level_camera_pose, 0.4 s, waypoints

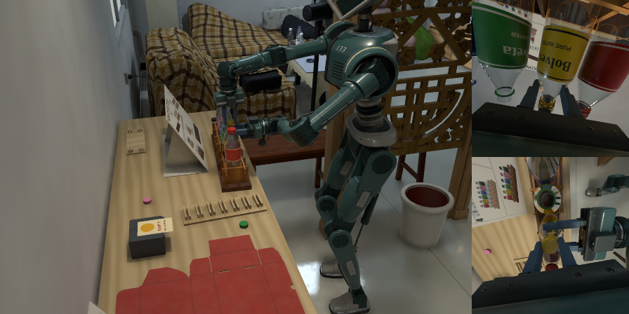R -53 724 1622, 0 100 0, 96 0 28, 30. L -54 765 1622, -99 0 -13, 13 0 -99, 40. Base. Camera 971, -2 48 88, 100 4 0
R487681656500600500596500528030 L487691656401500487513500401040 B500500500

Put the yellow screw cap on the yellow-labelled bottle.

R487681656501600500595499469000 L487691656401500487513500401035
